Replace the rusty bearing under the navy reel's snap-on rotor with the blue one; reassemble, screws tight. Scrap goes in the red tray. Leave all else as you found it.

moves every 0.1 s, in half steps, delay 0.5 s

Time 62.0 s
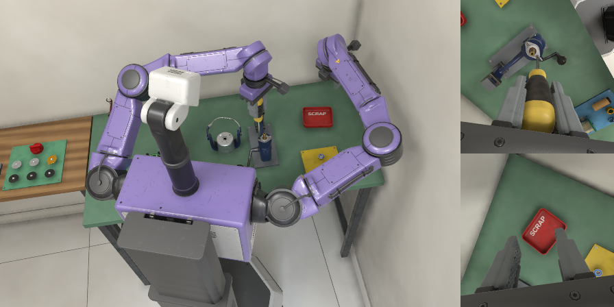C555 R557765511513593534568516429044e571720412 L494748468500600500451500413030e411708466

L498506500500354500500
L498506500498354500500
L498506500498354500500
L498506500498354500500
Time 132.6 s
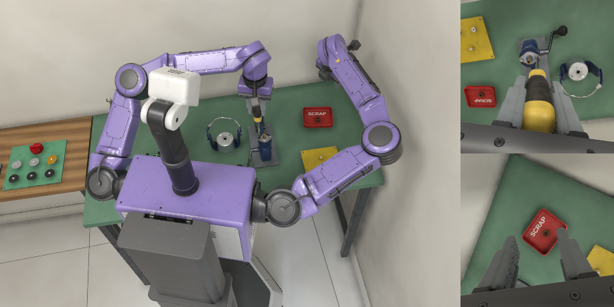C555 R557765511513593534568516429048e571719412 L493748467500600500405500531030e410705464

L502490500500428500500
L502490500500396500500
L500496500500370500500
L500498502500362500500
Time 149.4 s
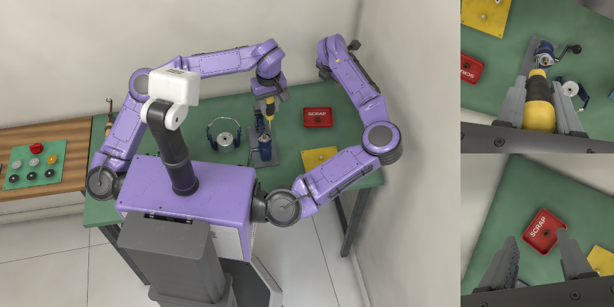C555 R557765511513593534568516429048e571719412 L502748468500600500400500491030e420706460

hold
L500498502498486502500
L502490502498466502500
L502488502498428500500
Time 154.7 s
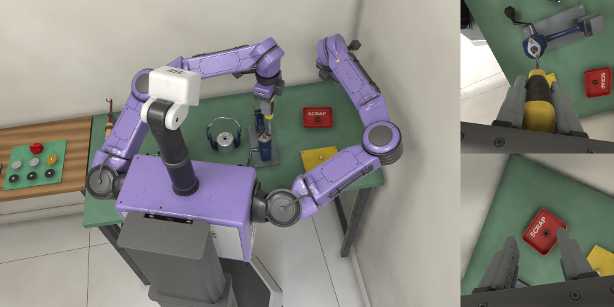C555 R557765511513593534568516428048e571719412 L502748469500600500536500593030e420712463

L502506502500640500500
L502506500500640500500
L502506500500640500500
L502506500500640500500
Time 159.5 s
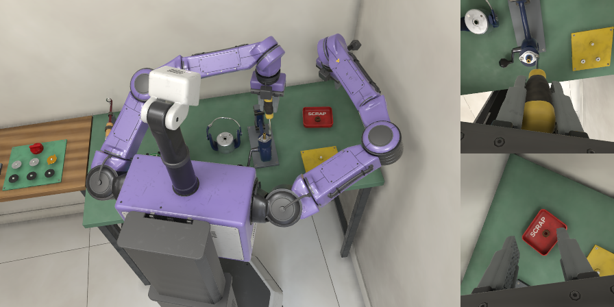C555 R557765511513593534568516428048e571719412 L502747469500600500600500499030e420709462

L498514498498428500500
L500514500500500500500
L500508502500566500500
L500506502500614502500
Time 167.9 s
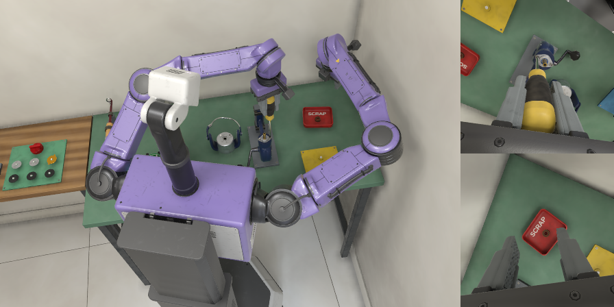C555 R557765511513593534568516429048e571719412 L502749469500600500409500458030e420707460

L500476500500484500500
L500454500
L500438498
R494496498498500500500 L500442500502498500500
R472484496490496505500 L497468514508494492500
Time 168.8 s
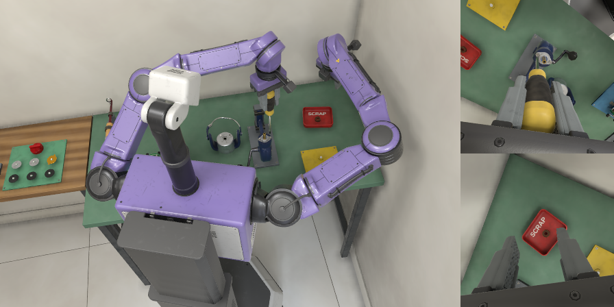C555 R557765511513593534568516428048e571719412 L503740469500600500413500452030e421703456

R393440488465486524500 L493530548530480468500
R393442488465486524500 L493528550530482470500
R392440490465486524500 L493528550530482470500
R392440490467486524500 L489528551530482468500
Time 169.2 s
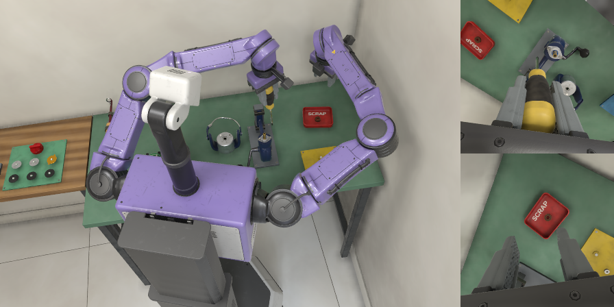C555 R546759510504598522570513430048e565714418 L502741475511599512417516446030e413703461

R393440488467486524500 L489526549530480468500
R395454484467488522500 L489526549530480468500
R401472482471490520500 L489524547530480470500
R427506482479492515500 L489524543528482472500
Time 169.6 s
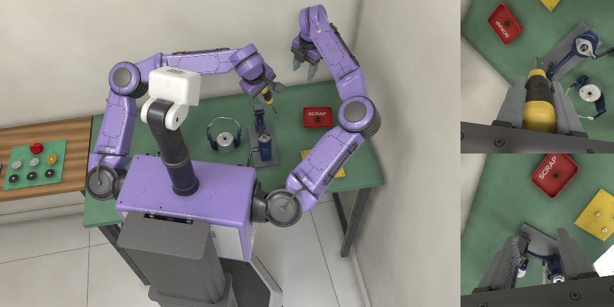C555 R528749508489599501574509433048e554708428 L501746483526591531429540443030e403707467

R457528483 L492520538523486475500
R483532489 L495514524515490483500
R494518494 L499506512
hold
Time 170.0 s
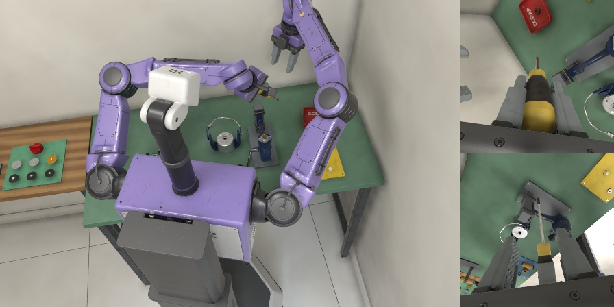C555 R510740506477596481578506438048e541705436 L499751492538578550445562444030e395710471

hold
hold
L498500500502500500500
hold
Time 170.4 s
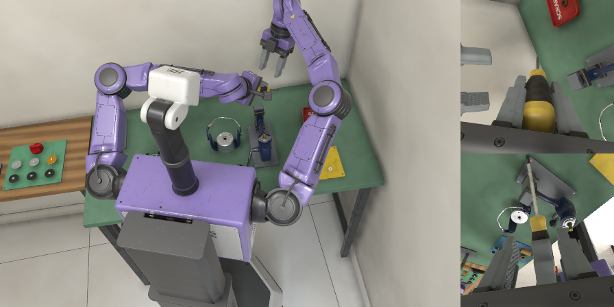C555 R505744504474594476579506439048e541707438 L498754497542568560456573448030e391712472

hold
hold
R494522496
R489546489
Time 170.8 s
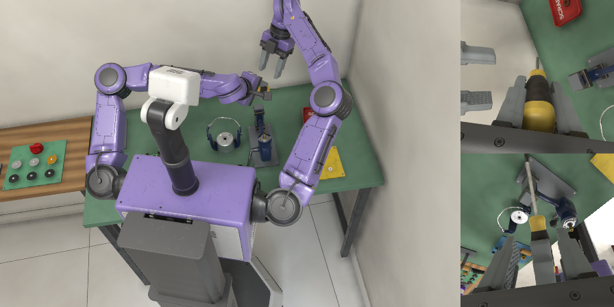C555 R504744504474594476579506439048e541707438 L498754497542568560457574448030e391712472

R483568485
R481572483
R483564485
R485548487
R490528491
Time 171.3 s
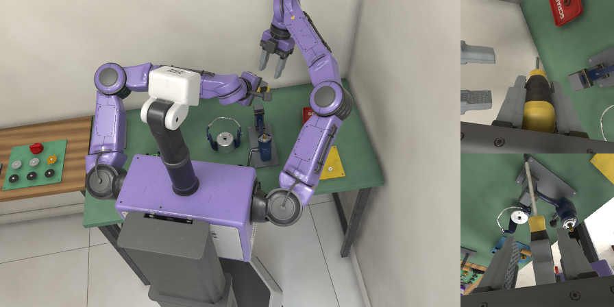C555 R504746504474594476579506439048e543709437 L498754497542567561457574449030e391712472

hold
hold
R500500500500500500497
hold
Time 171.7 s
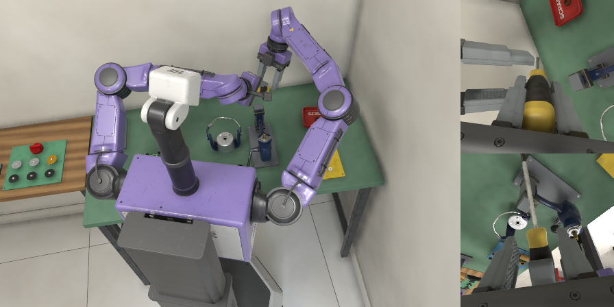C555 R501757501474594476579506439048e548713437 L498754497542567561456574449030e391712472

R500500500500500500460
R500500498500500500460
R500500498500500500490
R500498498500500500490
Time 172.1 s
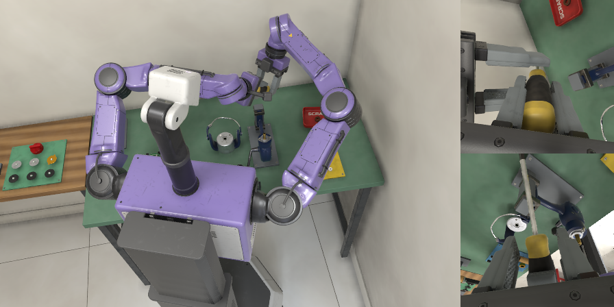C555 R500760500474594476579506439047e548714437 L498754497542567561456574449030e391712472

R500498500500500500490 L500498500
hold
R500500500
hold
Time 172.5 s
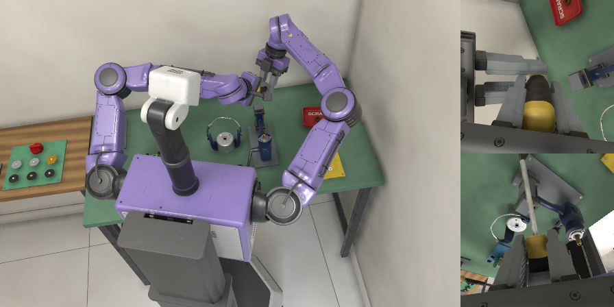C555 R500760500474594476579506439026e548714437 L498754497542567561456574449030e391712472

hold
L500500500500500500521
hold
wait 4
L494488492
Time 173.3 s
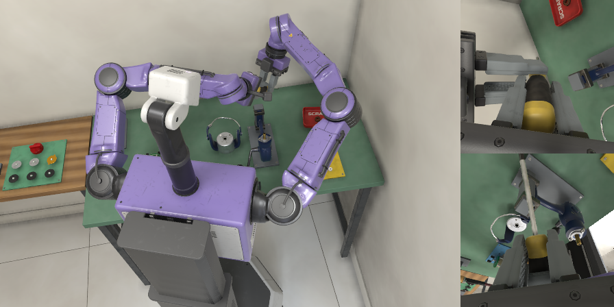C555 R500760501474594477579506439026e548714437 L498754496542568561456574448046e391712472

L482468473
L465446452498500500500
L450430433496498500500
R504504508502504496500 L442444437490492499503
R512514527505512490500 L441480455480484499500
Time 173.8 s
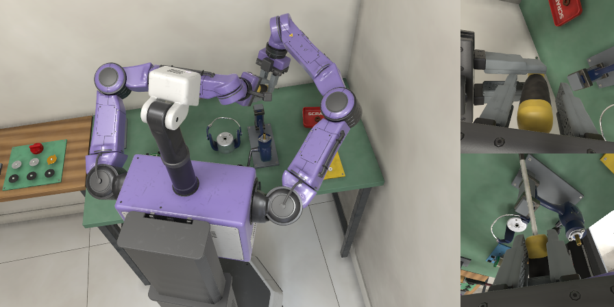C555 R500760501474594476579506439026e548714437 L497754496542567561456574448051e391712472

R523530547507522482500 L445522479470476498503
R532542564511530477500 L448550497462472498500
R534554570512534471500 L454560505460472498503
R534560568514534469500 L454562505460472500500
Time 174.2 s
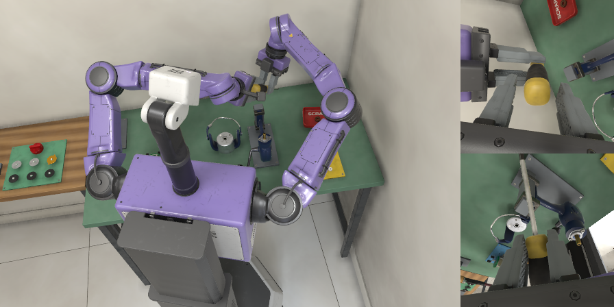C555 R500760501474594477579506439026e548714437 L490744487542568560457573447054e385706469

R532564562514536469500 L456560503462474500503
R533566560516536469500 L456560503464472498500
R533568558516536471500 L456560503464474498503
R533572558516536471500 L458560504462472498500
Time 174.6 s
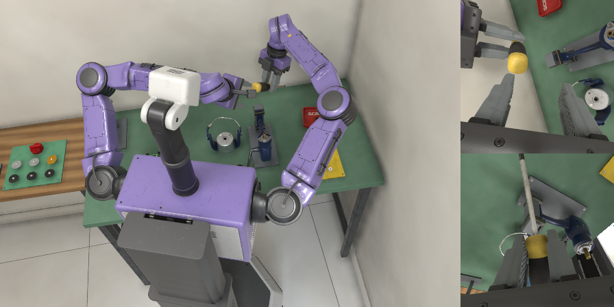C555 R505766510483597484569501428026e545715440 L482749485535578552467562429060e380708470

R531572556514536471500 L456560503462472498500
R531572556514536469500 L458560504462472498500
R531572554514536469500 L458558504462474498505
R531572554516534469500 L458558504462474498500
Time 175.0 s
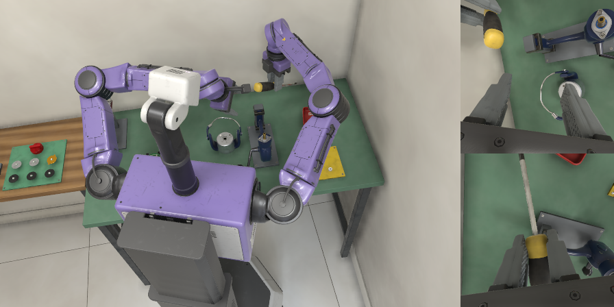C555 R510777520498600494553496415026e540718444 L474759485529588539480545413066e375715473

R529578552516534471500 L458562504464474498503
R529586548514532473500 L460570502464474498500
R522594537511526477500 L466572502470478498500e472554502
R515598525507516484500 L478572501480486499500e482548503
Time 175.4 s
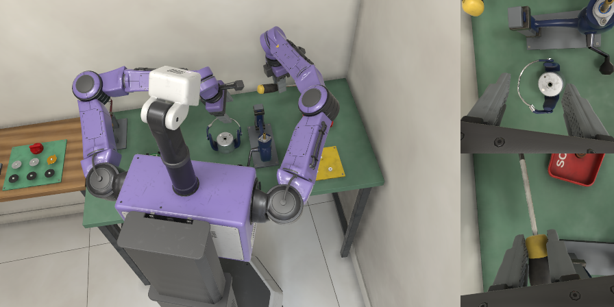C555 R516789529515599500533495406026e534724450 L467769486525594523495525403071e370722474

R505590512504508492500 L490556501e492538504
R504570504 L498534498498498502500
R502546500
R500522498 L500502498
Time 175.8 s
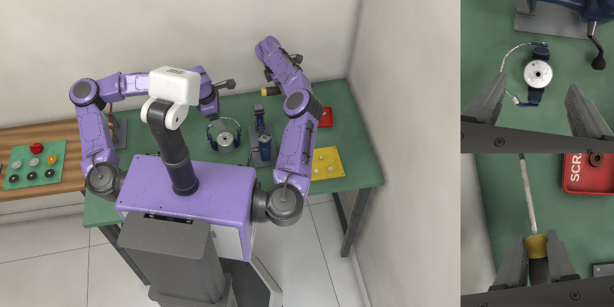C555 R521803537530595503514499401026e524735455 L460781487524597506510504401074e364731475

hold
hold
hold
R500500500500500500500
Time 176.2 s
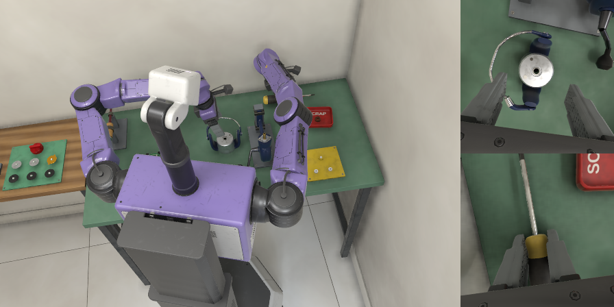C555 R521816539534594504511500401026e519744457 L459788487524597503513500401074e363736475

hold
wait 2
R500500500500500500524 L510524503500498498500
R500496500 L516548503500496498500
R496468500 L520572503500494498500
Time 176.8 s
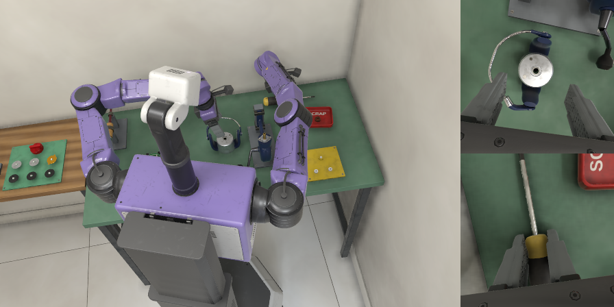C555 R521817539533594504511501401026e520744457 L459788487524597503513500401074e363736475

R494436498498498500500 L514580503
R501400490500494500500 L508580500
R515384479502488500500 L502576498
R542384464506478502500 L500562498500500500500
R567396450506468504500 L502548500500500500497
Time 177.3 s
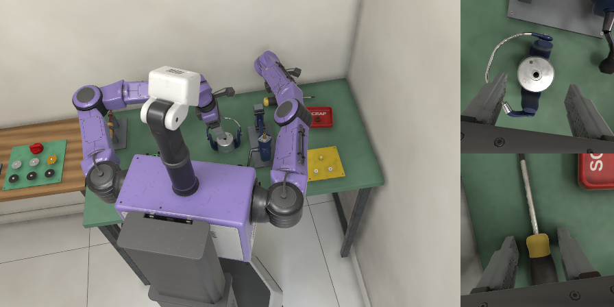C555 R521816539533594504511501401050e520744457 L461794487524597503515500401074e364738476

R584408439508460506500 L502528500
R588414435508456506500 L502514500500500500460
R588416435510456507500 L500502498500500500460
R588416435510456507500 L498502498500500500490
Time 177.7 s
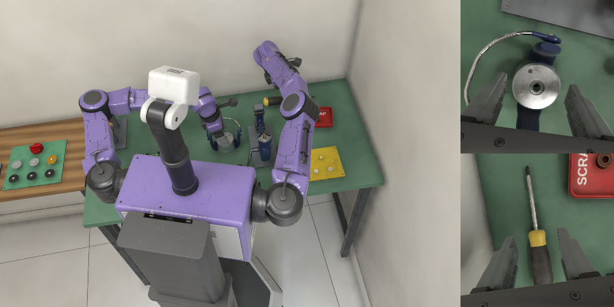C555 R523798536533594508517502401050e528730453 L462807487524597504516500401074e366744477

R588418435508456506500 L498502498500500500490
R588418435508456504500 L498502500500500500490
R580426440508460504500
R567436450508466504500
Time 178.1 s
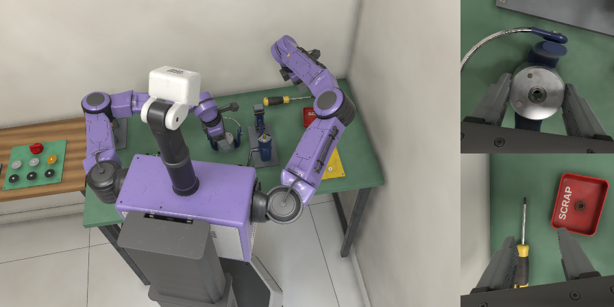C555 R537783526527594519540508408050e550718438 L462810487524597504516500401063e366746477

R544460466504478502500
hold
R506494496
hold
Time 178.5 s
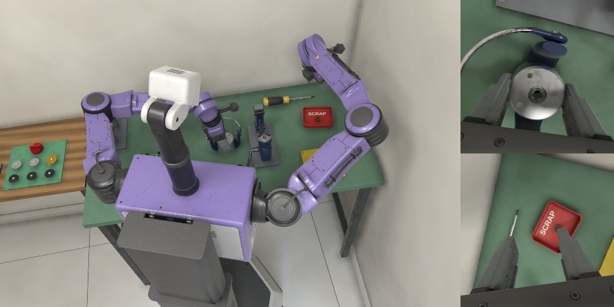C555 R551770515518594530561514422050e565715419 L462810487524597504516500401063e366746477

R500498500500500500500
R500500500
hold
L500484500
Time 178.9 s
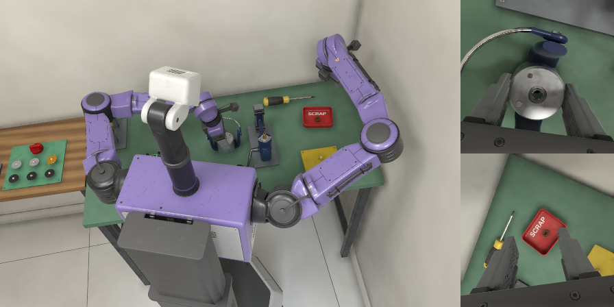C555 R557765511513593533568516428050e569716411 L462810487524597504516500401063e366746477

L500452500
L506412496
L517382491
L529368484
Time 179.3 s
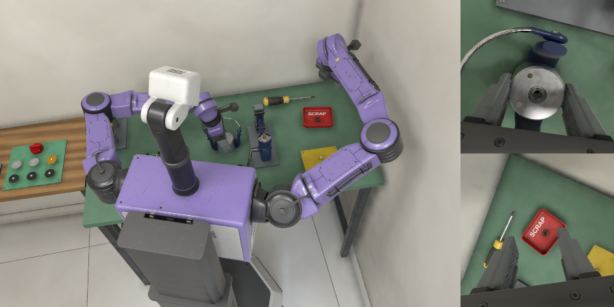C555 R557765511513593534568516428050e569716411 L462810487524597504516500401063e366746477

L541366478500498500500e540444504
L554372471e552442503
L566380466e566442502
L581396457e582444501
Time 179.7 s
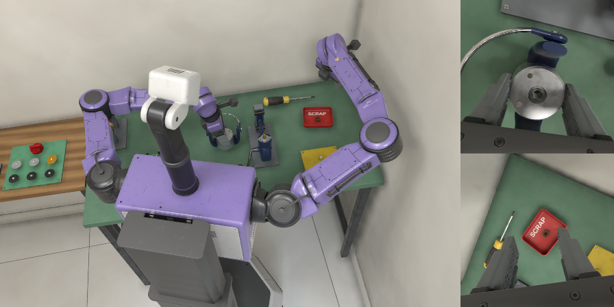C555 R557765511513593533568516428050e569716411 L463799487525597504516500401063e366740477

L597414449
L608438442
L616456441500498498500
L603484446500498498500
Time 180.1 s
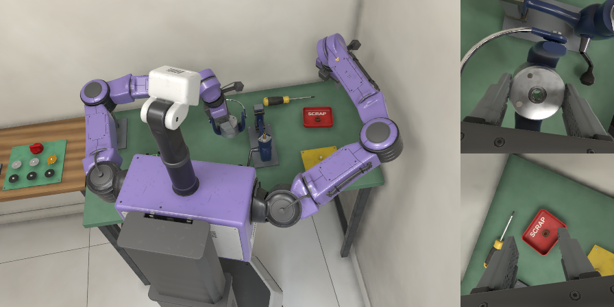C555 R557765511514593533568516428050e569716411 L471778483524597504517500401063e374730478

L579522458
L546550475
L519560491
L504546498
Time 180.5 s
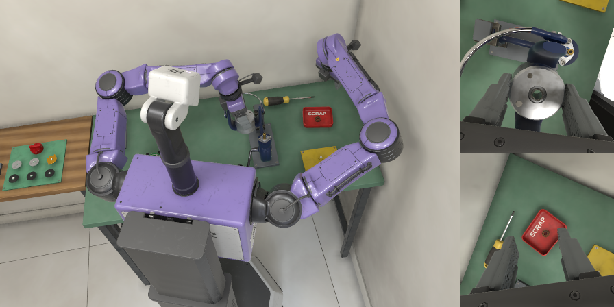C555 R557765511514593533568516428050e569716411 L488766474524597504517500401063e392723477

L500526500
hold
L500502500
hold
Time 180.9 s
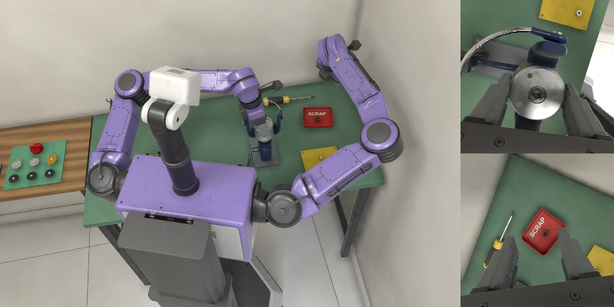C555 R557765511513593533568516428050e569716411 L499771468524597504518500402063e402725476

hold
hold
L498506500
L498512498
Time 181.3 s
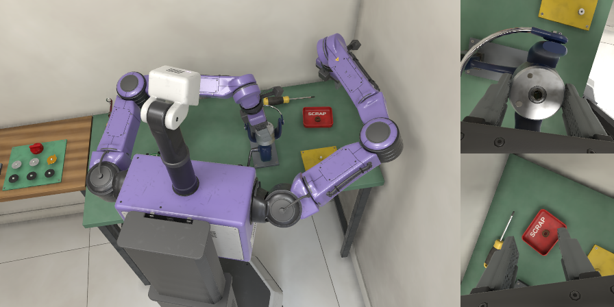C555 R557765511513593533568516428050e569716411 L499774468525597504518499402063e402727476

L498518498
L498518498
L498514500
hold
hold
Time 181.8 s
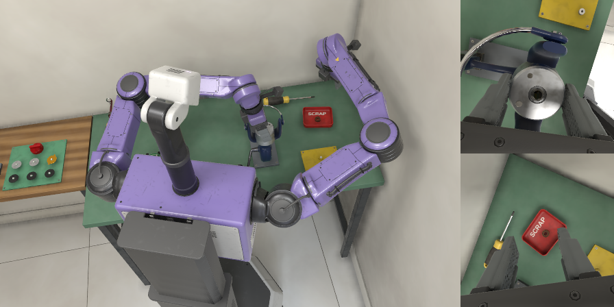C555 R557765511513593533568516428050e569716411 L499775468525597504518499402063e402727477

hold
L500508500
L500516500
L500524500
